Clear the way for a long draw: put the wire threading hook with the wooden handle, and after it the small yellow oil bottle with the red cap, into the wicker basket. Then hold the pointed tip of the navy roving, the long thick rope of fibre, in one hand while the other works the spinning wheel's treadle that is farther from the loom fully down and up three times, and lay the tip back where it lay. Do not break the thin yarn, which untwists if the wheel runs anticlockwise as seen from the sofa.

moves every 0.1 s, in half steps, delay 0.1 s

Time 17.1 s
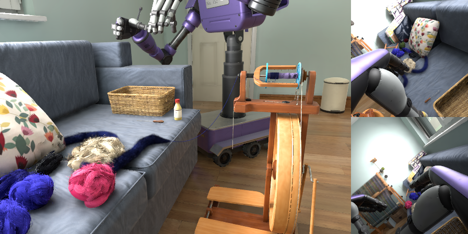C517 R441483651558519421422487439168t526482716i537682718m507683719r478684713l451681680e475538822 L485489589485599509550500586168t526519716i537318718m507317719r478316713l451319680e598463539

Li494500500m500568482r500548497l502526510
Li492500499m502595441r502601459l508579502
Li493500499m504572418r504595415l513605459
Lm503530438r507549413l509574419
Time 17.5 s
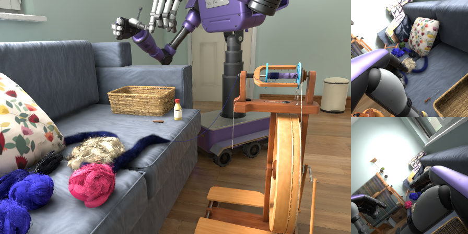C517 R441483651558519421422487439168t526482716i537682718m507683719r478684713l451681680e475538822 L485489589486599509550499586129t526519716i529318718m509410675r477406686l454385688e598463539

Lr502508452l505523431
Lm500501493r500499486l500500472
Lr500500497l502501495
Lr500500499l501500497
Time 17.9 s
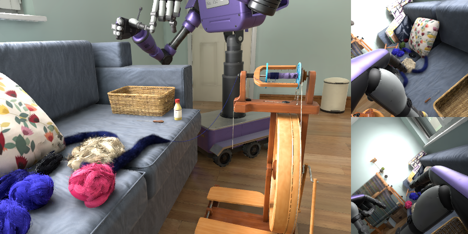C517 R441483651558519421422487439168t526482716i537682718m507683719r478684713l451681680e475538822 L485489589485599509550500586122t526519716i526318717m511424630r483430617l462433609e598463539

L494496498l500498495e494496500
L484494491499500502500t500498501i500506502e497478497
L466490481497500503500t500490501i500517502e495460496
L450484472499498504500t500486502i500517502l501500500e489458498
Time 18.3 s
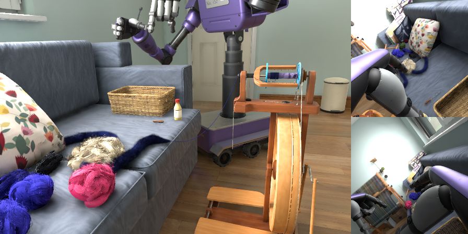C517 R441483651558519421422487439168t526482716i537682718m507683719r478684713l451681680e475538822 L482489588485599508550501586119t526518716i526323719m510424630r483430616l462432604e598461539

L432480459498498506500t500487501i500512500e478476504
L419478450498498509500i500511500e465494512
L414478449496498510500i500510500e461502514
L417480452496496510500t500495499i500511500e456504517
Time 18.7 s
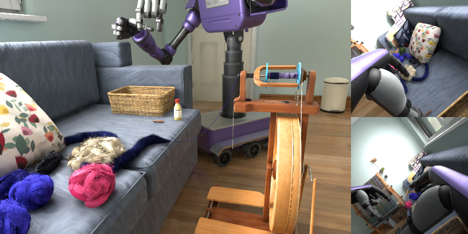C517 R441483651558519421422487439168t526482716i537682718m507683719r478684713l451681680e475538822 L469485580484598507550502587093t527502719i527341720m510424630r483430616l463432605e594453539

L416480450495496512500t500489500i500511500e459506517
L416478448492496515500t500489500i500511500e456508520
L422480443492496515500t500490500i500511500e464506517
L433486437492496515500t500490500i500512500
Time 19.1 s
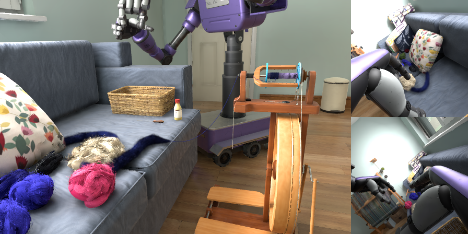C517 R441483651558519421422487439168t526482716i537682718m507683719r478684713l451681680e475538822 L448481567480598505548505587074t527491718i527358720m510424630r483430616l463432605e585451543

L447492433494496513500t500490500i500512495
L463496430494496513500t499490500i500513487
L471496427494496513500t500490499i502512480e497528503
L474498424492496512500t500489500i502510485
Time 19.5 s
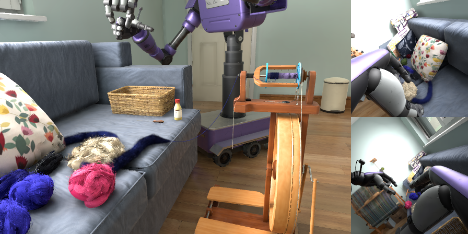C517 R441483651558519421422487439168t526482716i537682718m507683719r478684713l451681680e475538822 L436480552476597502547510588052t526478718i527376709m510424630r483430616l463432605e582451544

L479504426494496510500t500489498i501503493
L491510434495498509500t500489491i500503498
L511520438495498509500t501489486i500503499
L530530441t501490482i500503500
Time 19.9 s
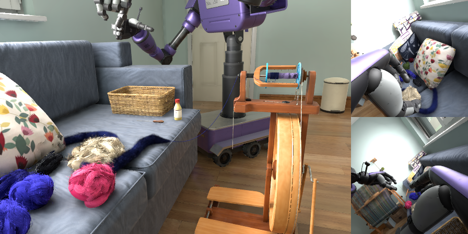C517 R441483651558519421422487439168t526482716i537682718m507683719r478684713l451681680e475538822 L432481537473596500546513588033t527463712i529383698m510424630r483430616l463432605e583453544

L545540446t501489489i500501500e546530484
L552544447499498504500t500493501i501506498m500500498r500499497l500500498e551528484
L554546454t499504505i500502500m500499501r499500500l500500499e550524485
L551548462t501502496r500500501e540526490
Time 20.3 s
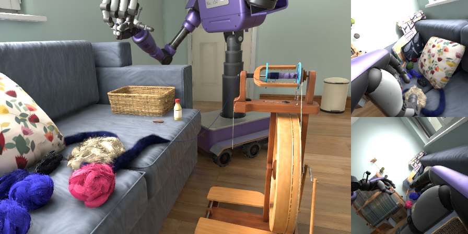C517 R441483651558519421422487439168t526482716i537682718m507683719r478684713l451681680e475538822 L441490525470595498545516588020t528452702i530387697m511424628r483429614l463432603e596458539

L552558477t501499493l501500501e535530493
L553566491503500497500t501496495m500500501e536528495
L554576505t500497499
L552578513502500494500
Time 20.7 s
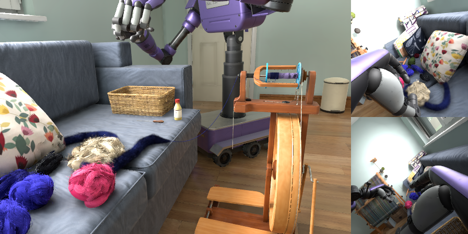C517 R441483651559519421422487439168t526482716i537682718m507683719r478684713l451681680e475538822 L452503521470595498545515588021t529452696i529385698m511424630r483430616l463432604e610462536

L552584519504500493500t500499500
L554588520505502494500
L550586525505502494500e521526503
L546582529504502493500e513522503
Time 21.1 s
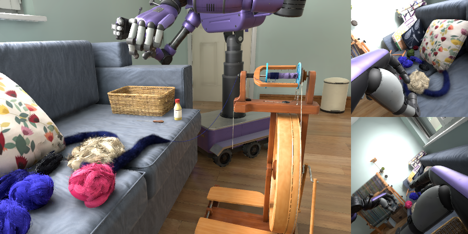C517 R441483651559519421422487439168t526482716i537682718m507683719r478684713l451681680e475538822 L464522525473596500546513588020t529451696i529385698m511424630r483430616l463432604e621468535

L534580540504502493500e498526506
L530586548505502491500e491534508
L525588554e482538511
L522586559504502493500e477538512
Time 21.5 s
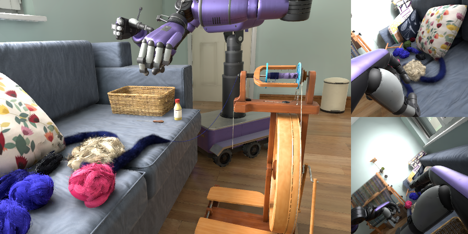C517 R441483651558519421422487439168t526482716i537682718m507683719r478684713l451681680e475538822 L471541534477597503547509588020t529451696i529385698m511424630r483430616l463432604e627472535

L520582560504502493500
L518580555504502493500
L519582557505504494500
L520582560505504494500e473540516
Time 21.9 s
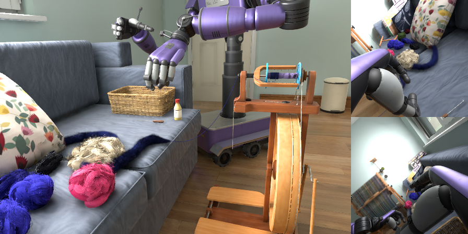C517 R441483651558519421422487439168t526482716i537682718m507683719r478684713l451681680e475538822 L475559547481598505549505587020t529451696i529385698m511424630r483430616l463432604e626479537

L519576554505502494500e474536515
L516566546e474534515
L511546533503502497500
L507530525
